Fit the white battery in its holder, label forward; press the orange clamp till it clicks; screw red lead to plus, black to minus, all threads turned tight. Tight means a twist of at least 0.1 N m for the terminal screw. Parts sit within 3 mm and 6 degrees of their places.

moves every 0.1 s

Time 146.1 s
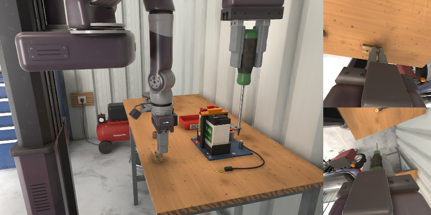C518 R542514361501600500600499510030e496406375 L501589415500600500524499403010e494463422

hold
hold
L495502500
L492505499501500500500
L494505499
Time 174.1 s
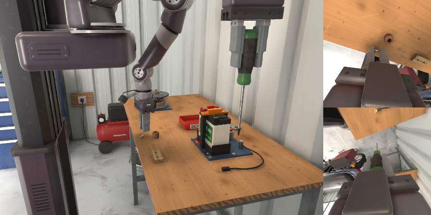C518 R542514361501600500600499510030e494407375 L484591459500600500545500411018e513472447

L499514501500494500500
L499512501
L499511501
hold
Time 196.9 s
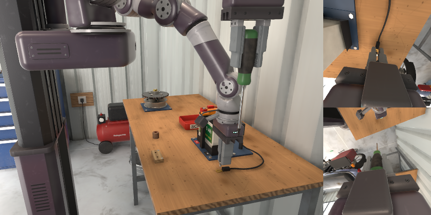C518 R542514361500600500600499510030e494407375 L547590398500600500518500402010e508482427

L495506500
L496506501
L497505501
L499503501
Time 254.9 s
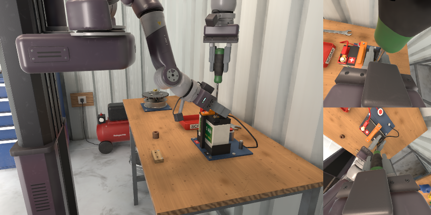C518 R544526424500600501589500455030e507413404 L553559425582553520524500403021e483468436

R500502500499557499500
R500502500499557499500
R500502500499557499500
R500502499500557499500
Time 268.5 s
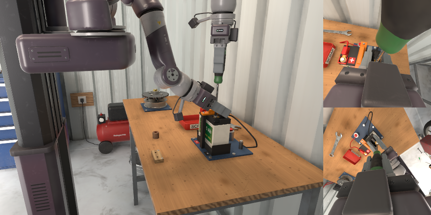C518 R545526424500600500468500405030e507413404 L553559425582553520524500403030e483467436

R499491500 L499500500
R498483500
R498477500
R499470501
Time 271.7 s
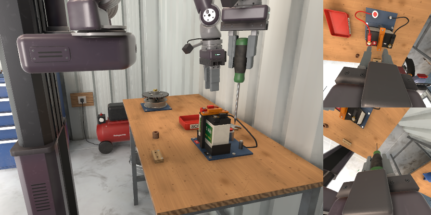C518 R548518388501600500587499450030e503407385 L544544438510599497518495402033e505426452

Re498502500 L501496476492514477503e492490490
L501494472491516473500e492496488
Re498503500 L500494471491517470500e492505487
L499492468491518468500
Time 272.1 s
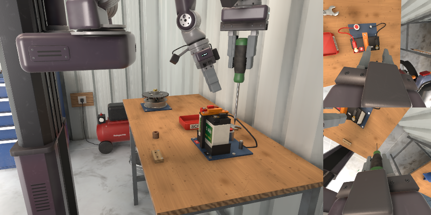C518 R548518387501600500587499450030e503408385 L545542427542588480492482402036e501425447

L498491467491518467504
L496490466491517466500
L494490466490516466500
L492489467490515466500
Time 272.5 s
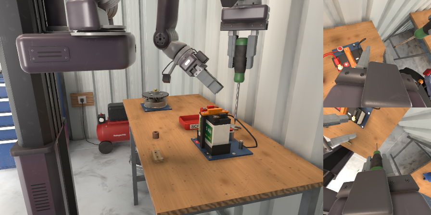C518 R548518387501600500587499450030e503407385 L544538413570558458460482410040e502436438

L490489469490514467504
L489490472490511469500
L488491475491509472500
L488491479492508476500
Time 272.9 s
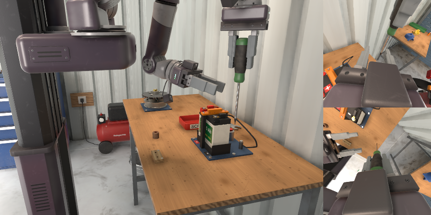C518 R548518387501600500587499450030e503407385 L541534401578519441441494420044e502456430

L489493483493506480500
L493496491495504488500
L496498497497502495503
L498498500499500499500
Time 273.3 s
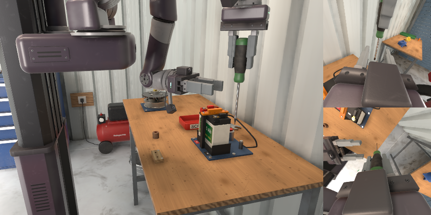C518 R548518387501600500587499450030e503407385 L538532396576500436436500424044e501465428

hold
hold
L499500501
hold
hold
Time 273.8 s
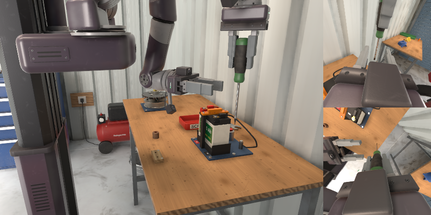C518 R548518387501600501587499450030e503407385 L538533396577500436436500423047e500465427

hold
hold
hold
L502499497500500500495
L507499493500500500488
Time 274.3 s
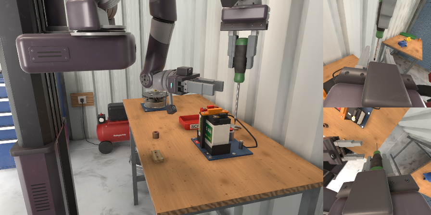C518 R548518387501600500587499450030e503407385 L539533395577500436436500423035e500465427

L512499488
L516499485500500500492
L517499484
L517499485500500500497
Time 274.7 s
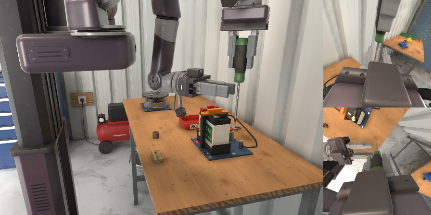C518 R548518387501600500587499450030e503407385 L546533388577500436436500423024e501464426

L513499489
L509499493
L504498497
hold
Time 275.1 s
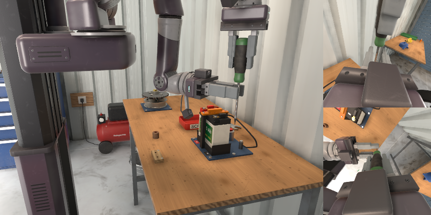C518 R548518387501600500587499450030e503407385 L550533386577500436436500423024e502464426

hold
L498499500500500500476
hold
hold
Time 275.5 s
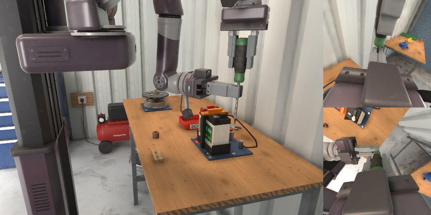C518 R548518387501600500587499450030e503407385 L550532385577500436436500423005e501464426

L499499501
hold
hold
R498499501500500500532
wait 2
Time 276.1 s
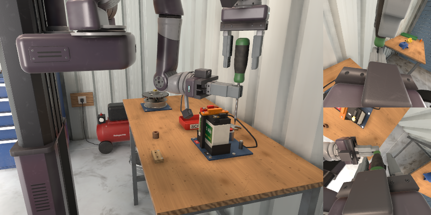C518 R548518387501600501586499450062e503407385 L550533385577500436436500423005e501464426

hold
R499494501
R499485501
R499473501
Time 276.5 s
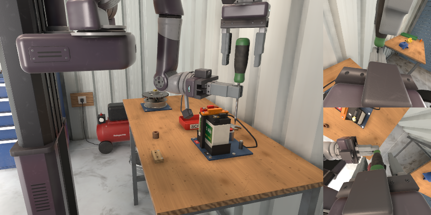C518 R548515387501600501587499450062e501406385 L550533385577500436436500423005e501464426

R498462501
R498461501 L500499515502498502500
R498469500 L503500539506493507500
R499480501 L504501563510489511500
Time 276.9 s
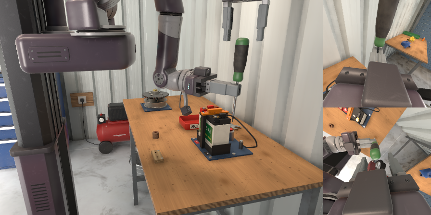C518 R548501387502600501587499450062e493401384 L550533392579506439439500421005e503461429

L503502578512486515500
L498503587513484518500
L491504591514482521500
L485507593513480524500
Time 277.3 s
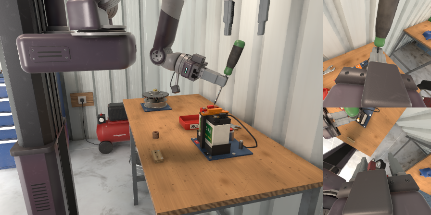C518 R548499388501600501587499450062e492401384 L550534426584536460456503410005e508445446

L479510593512479526500
L474514590511479528500
L471518586509479529500
L470522580506479530500
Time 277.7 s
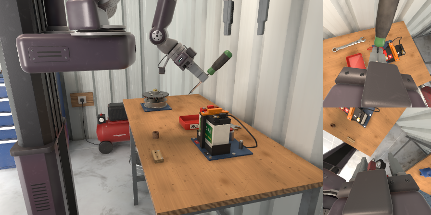C518 R548499388501600501587499450062e492401384 L541540463571570490482505402005e507431468

L470525574503479531500
L470527567501480530500
L470528561498481529500
L472528554496482526500
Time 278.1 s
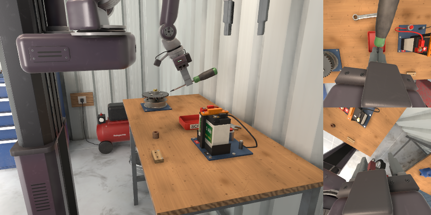C518 R548499388501600501587499450062e492401384 L531550488541591505504504400005e506428487

L474527549495484524500
L476525542495486521500
L477522535494488518500
L483521523495491512500
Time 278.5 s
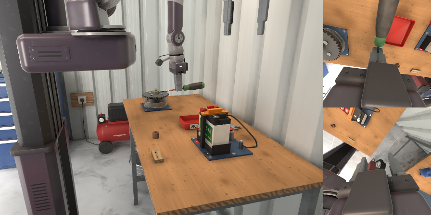C518 R548499388501600501587499450062e492400384 L520562509505600502527501404005e507436503

L491523511
L497530503500499499500
R499499499 L500540500501500497500
L501547499501500496500
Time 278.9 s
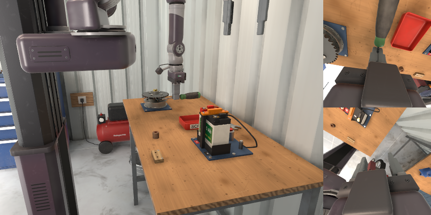C518 R548499388501600501587499450062e492400384 L518575512502600501530500405005e510449508

L500549499501500497500
L499542500501500497500
L499529500
L499519499
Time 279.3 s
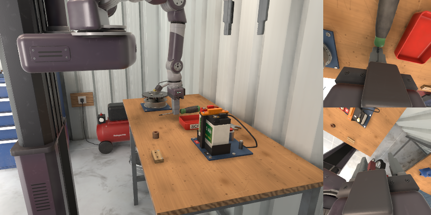C518 R548499388501600501587499450062e492400384 L518592512505600501530500405005e512466510

L499513499
L499508499
L500503500
hold
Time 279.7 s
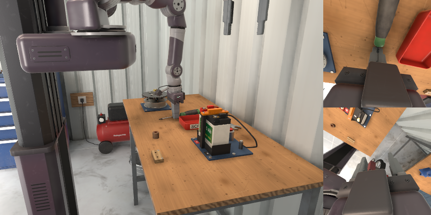C518 R548499388501600501587499450062e492400384 L518597512506600502531500405005e513470510

hold
L499500500500500500519
hold
hold
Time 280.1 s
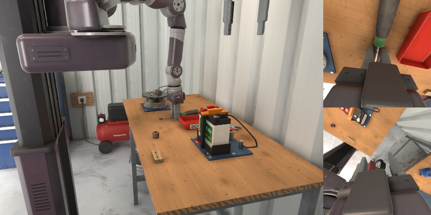C518 R548499388501600501587499450062e492400384 L518597512506600502531500405024e513470510

hold
L499495499
L499486499
L498476499500500501505
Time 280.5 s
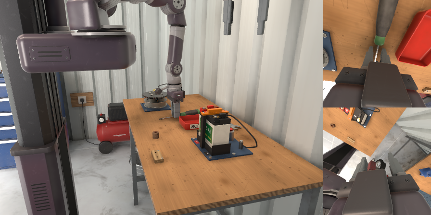C518 R548499388501600501587499450062e492400384 L518593512506600502531500405025e513468510

L499467500
L499459500499500501505
L499453500499500502500
L499450500499500503504
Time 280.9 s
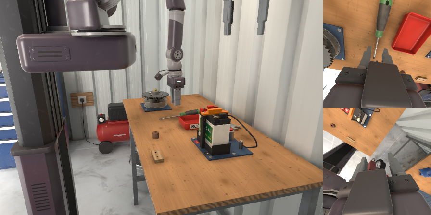C518 R548499388501600501587499450062e492400384 L518576512503600501531500405038e510452509

Re500500500 L499450500499500503500e492453494
L499456499
L500468499499500502500
L499481499
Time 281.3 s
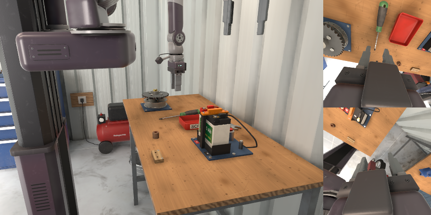C518 R548499388501600501587499450062e492400384 L518560512501600500531500405038e507435506

L499491500
L500497500500500500503
hold
hold
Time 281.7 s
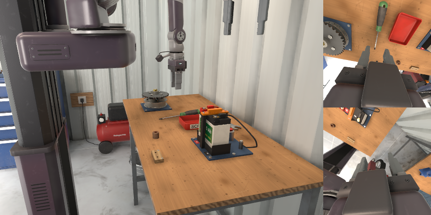C518 R548499388501600501587499450062e492400384 L518559512500600500531500405041e506433506

hold
hold
hold
hold
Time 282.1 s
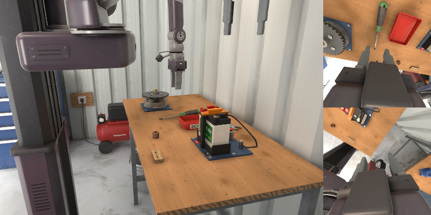C518 R548499388501600501587499450062e492400384 L518559512500600500531500405041e506433506

hold
hold
hold
hold
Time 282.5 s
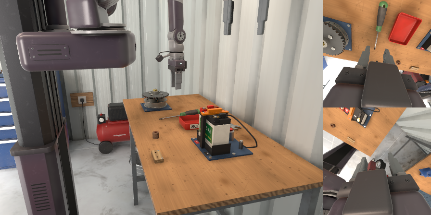C518 R548499388501600501587499450062e492400384 L518559512500600500531500405041e506433506

done
